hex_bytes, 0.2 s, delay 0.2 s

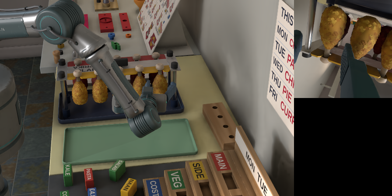R -8 791 1390, 7 7 100, -100 -2 7, 69. Camera 912, -1 52 86, 100 2 0

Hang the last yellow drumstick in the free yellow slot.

63E93D7D787CA56A5B3AB
